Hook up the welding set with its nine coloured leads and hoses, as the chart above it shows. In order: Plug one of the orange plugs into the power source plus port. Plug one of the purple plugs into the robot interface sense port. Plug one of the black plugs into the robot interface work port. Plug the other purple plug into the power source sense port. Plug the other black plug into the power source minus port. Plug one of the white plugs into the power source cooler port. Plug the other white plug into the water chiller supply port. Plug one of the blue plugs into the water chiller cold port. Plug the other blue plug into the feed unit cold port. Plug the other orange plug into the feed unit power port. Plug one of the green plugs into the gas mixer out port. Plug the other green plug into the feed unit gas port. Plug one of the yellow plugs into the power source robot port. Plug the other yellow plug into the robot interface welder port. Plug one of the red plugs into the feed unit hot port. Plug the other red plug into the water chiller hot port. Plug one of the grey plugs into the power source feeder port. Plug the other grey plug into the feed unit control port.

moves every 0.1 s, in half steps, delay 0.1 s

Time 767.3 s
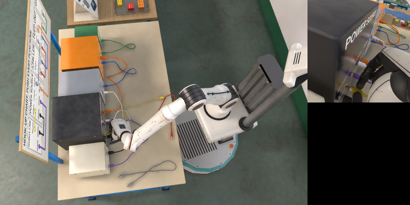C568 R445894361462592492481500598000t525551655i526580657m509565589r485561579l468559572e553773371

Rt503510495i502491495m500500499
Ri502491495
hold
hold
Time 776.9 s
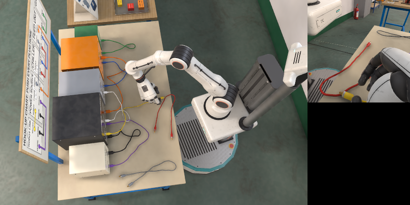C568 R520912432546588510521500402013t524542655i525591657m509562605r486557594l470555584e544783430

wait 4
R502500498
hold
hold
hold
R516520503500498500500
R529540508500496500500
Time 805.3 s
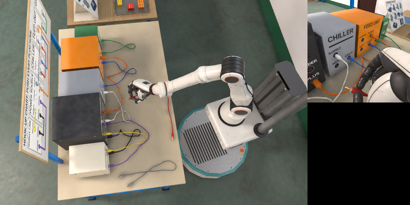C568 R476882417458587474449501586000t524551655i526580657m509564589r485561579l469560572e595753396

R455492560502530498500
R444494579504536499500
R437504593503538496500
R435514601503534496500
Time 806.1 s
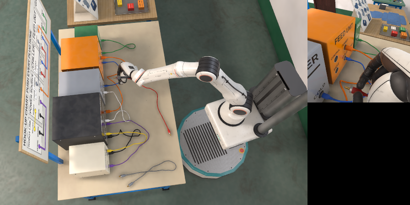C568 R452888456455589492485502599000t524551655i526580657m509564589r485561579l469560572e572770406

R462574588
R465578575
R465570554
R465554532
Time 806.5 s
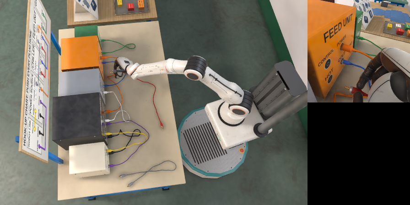C568 R443904474455589492485501599000t524551655i526580657m509564589r485561579l469560572e561786417

R471532515
R485512505
hold
Rt503515492i503486492
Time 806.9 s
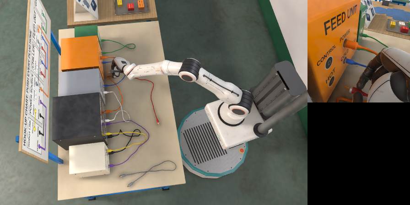C568 R438910477454588493486500599000t524551655i526580657m509564589r485561579l469560572e556796419

Rt502511495i502490495m500501499
R494496499t501507497i501493497
R474494497500498500500
R462492497
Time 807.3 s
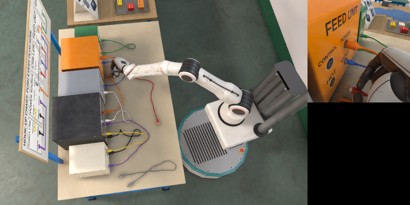C568 R437910477454588493486500599000t525551655i526580657m509565588r485561579l469560572e556797419

R466492495m500499501
R480494496t502509495i502492495
R492496498502500500500t502510495i502491495
Rt502511495i502490495
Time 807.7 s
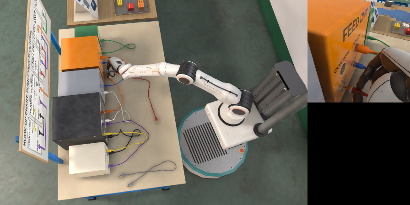C568 R430910477454589493485500599000t525551655i526580657m509564589r485561579l469560572e553802419

hold
hold
hold
R504496499
hold
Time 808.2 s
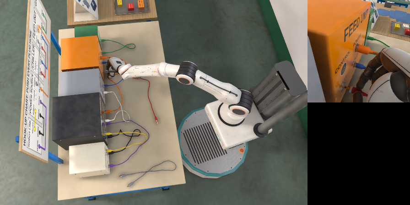C568 R430910477454589493485500599000t525551655i526580657m509564589r485561579l469560572e553803419

R504494499
hold
R502496498
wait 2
R500498498
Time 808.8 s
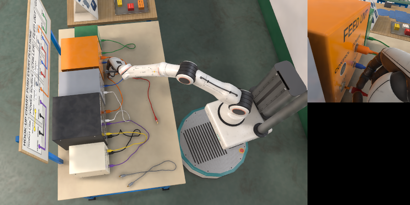C568 R430909477454589493485499599000t525551655i526580657m509564589r485561579l469560572e553802419

R498498500500498500500
R496498499
R496498499
R496498497
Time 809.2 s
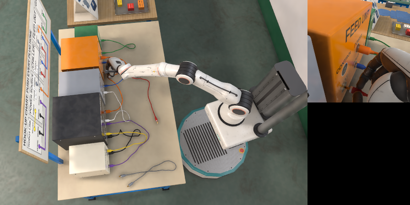C568 R429910477454589493484500599000t525551655i526580657m509564589r485561579l469560572e553803419

R498498498500500500500
hold
hold
R502496498
R501496496t502513493i502488493
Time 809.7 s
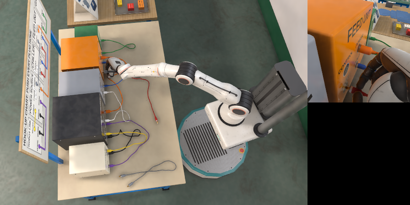C568 R429910477454589493484500599000t525551655i526580657m509564589r485561579l469560572e553804419

R497496495t502514493
R491496494
R489496492t502516492i503485492
R487494491t503518490i504484490
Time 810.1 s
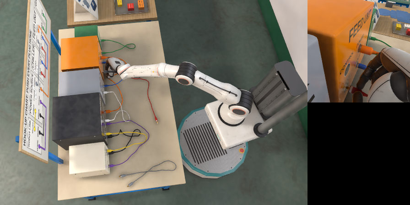C568 R428910476454589493484500599000t525551655i526580657m509564589r485561579l469560572e552805419

R489494492t503520490i504482489
R485494491
R484494489i501480488
R487496491i504481488
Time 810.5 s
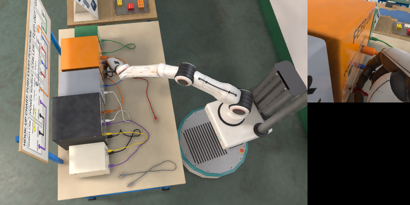C568 R426910476455589493485500599000t523552654i526581657m509564589r485561579l469560572e551807418

hold
hold
hold
Rt504517491
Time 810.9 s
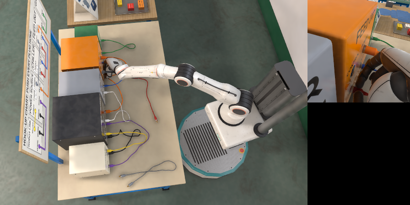C568 R425910476455589493485500599000t524553654i529581657m509564589r485561579l469560572e551808418

R496492491t502508496i500490495
R498492491t500499500i500499500l500500501
Ri500501500l500500501
Rt500498500i500502500l501500500
R501496496t500497500i500502499l501500500
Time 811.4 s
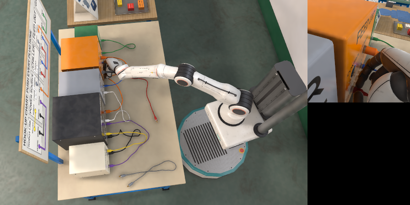C568 R425910476454589493485500599000t524552654i528582658m509564589r485562579l468560572e551808418

R505494497t500496500i500502499
R508488500500500500500t500492500i499508499m500499507r500500504l500500503
R514480501i497508499m500497510r501497508l501497506
R535474509500502500500i497505499m500497511r500498505l501496509
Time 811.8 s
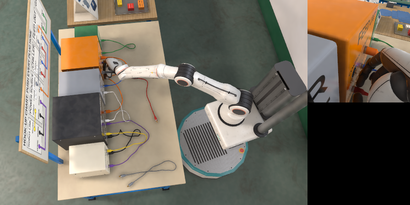C568 R425908475454589493484500599006t524548654i528586657m509563590r485561580l468560573e551806418

R554468515500504502500i499501500m500500508r500497508l501498505
R555470513i499499500m500501506r500498506
R542478506t501500500r500498506l501500502
R524488503m500500502r500500503
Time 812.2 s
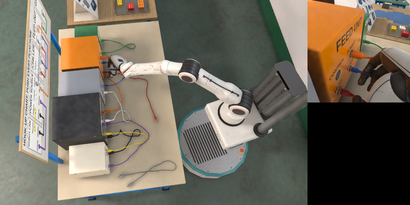C568 R434903477453588494486500599012t524543654i526591656m509562603r486558590l469557580e556795418

Rm500500501r500500502l500500502
Rl500500502
Rr500500501
R507494497
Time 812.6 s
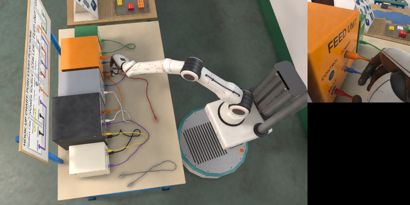C568 R437902478454588494486500599012t525543654i525591656m509562605r486557593l469556583e558793419

R526486491l501499501
R549478481
R573476460
R592482437
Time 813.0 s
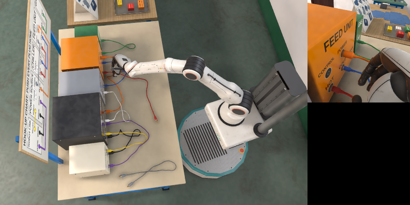C568 R442900476453588494486500599012t525543654i525591656m509562605r486557594l469556584e561787417

R600488420500498500500
R596496419500496500500
R581502430498486498500
R567502442498476498500
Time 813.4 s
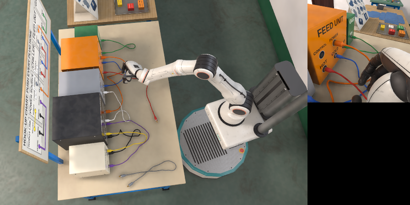C568 R461897460452588494485499599012t525543654i525591656m509562605r486557594l470555584e572771410

R554502452498472498500
R545504458498472498500
R538502465498472500500
R535502468496474499500
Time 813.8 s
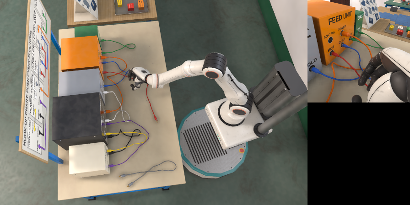C568 R473898448455588486467499595012t525543654i525591656m509562605r486557594l470555584e579764408

R533502470496474499500
R531502469498474500500
R530502471498474500500
R526500471498474502500
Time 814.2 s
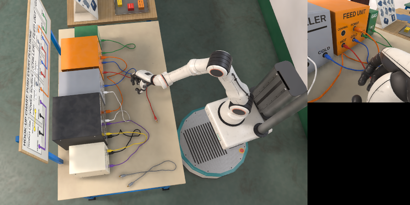C568 R480898442459589478452500588012t525543654i525591656m509562605r486557594l470555584e584761408

R529502469498472502500
R529502467498470500500
R529504467498468500500
R531504465498466500500
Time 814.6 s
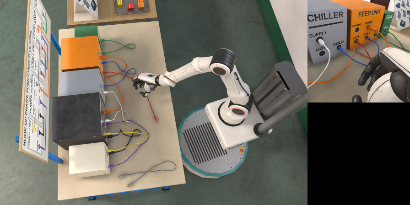C568 R487899434465589470434500575012t525543654i525591656m509562605r486557594l470555584e587759410

R536506460498460500500
R539506459498456502500
R542510451496448501500
R547514448496442499500
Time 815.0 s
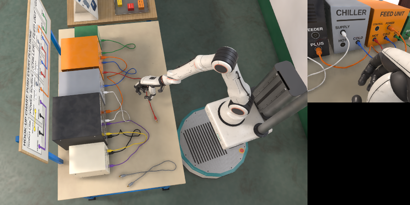C568 R494900426475589462416499554012t525543654i525591656m509562605r486557594l470555584e590759412

R545514446498438498500
R545516448498438500500
R540516451496438499500
R538520454496440499500
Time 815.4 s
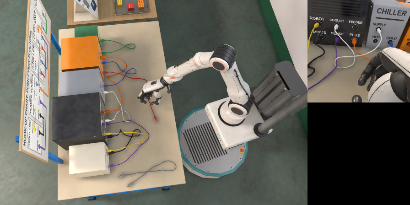C568 R504904414494589455401499512012t525543654i525591656m509562605r486557594l470555584e588761416

R533522458498442500500
R526524462498448500500
R518524473498458500500
R510520482498470500500
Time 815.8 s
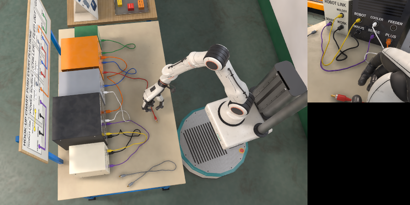C568 R512908405514589456404500471012t525543654i525591656m509562605r486557594l470555584e581767420

R506510491498484500500
R503504496
hold
hold
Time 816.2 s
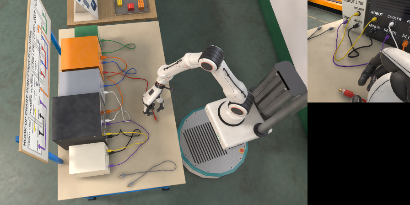C568 R513911403520588458409500458012t525543654i525591656m509562605r486557594l470555584e577770421

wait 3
R500500498
hold
R500498500
hold
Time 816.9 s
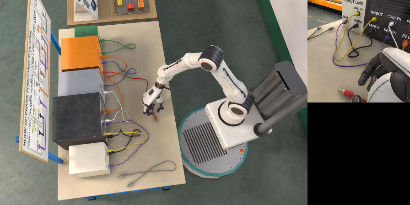C568 R513912402520588457409500458012t525543654i525591656m509562605r486557594l470555584e577771421

hold
R506522481500504500500
R509542465500508500500
R508542469
R504530482
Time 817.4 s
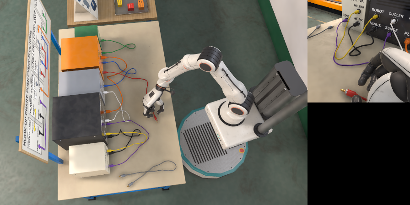C568 R514916399519588457408501460012t525543654i525591656m509562605r486557594l470555584e575772421

R504514493
hold
R502498500
hold
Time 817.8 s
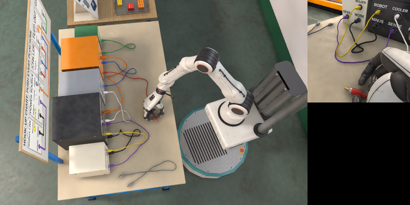C568 R514920397519588457408500461012t525543654i525591656m509562605r486557594l470555584e573774421

hold
R502502498
R504508499
R502508498
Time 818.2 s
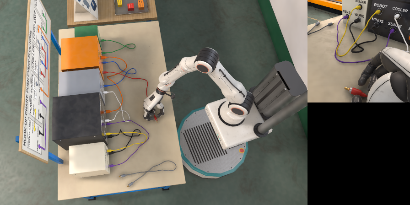C568 R514921396519588457408500461012t525543654i525591656m509562605r486557594l470555584e573775421

R502506498
R502506498
R502508498
R502498500
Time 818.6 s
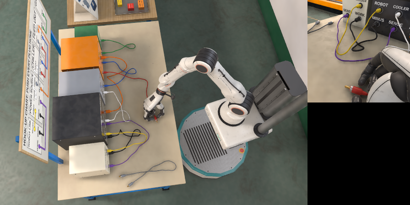C568 R514922396519588457408500461012t525543654i525591656m509562605r486557594l470555584e572776421

Rt499500501i499500501
hold
hold
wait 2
R500498500489496496500t500503500i500497500
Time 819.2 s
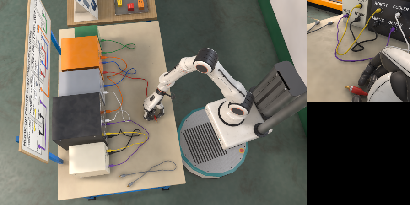C568 R514922396519588457408500461012t524543655i524591657m509562605r486557594l470555584e572776421

R500496500479492492500t500505500i501495500
R500496502485494493500i501495500
Rt500503500i501495500
R502498498498500500500t500502500i500496500
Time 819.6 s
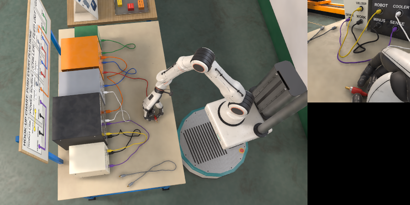C568 R514921396524583449410500457005t524547655i525586657m509562605r486557594l470555584e569780424

Rt500502500
Rt500503500i500495500
Rt500504500i501495500
Rt500504500i501495500
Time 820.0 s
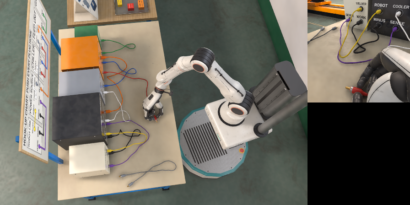C568 R514921396524582449410500457001t524550655i526582657m509562605r486557594l470555584e569780425

Rt500502498i500497498
Rt501508495i501492494m500500497r500500496l501501497
Rt502514492i503486491m500499495l501501496
R502496500t502515493i503486492r500500496
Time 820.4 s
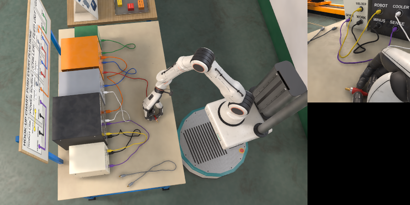C568 R514921396524582449410500457000t524551654i526580656m509562603r486557592l470556583e569780425

R502490500i502486493m500500495r500500496l501501496
R502482498t502510496i501491496m500500495r500500496
R502474498t501507497i501493497r500501496l501501497
R502466500m500500496r500501496l500501497
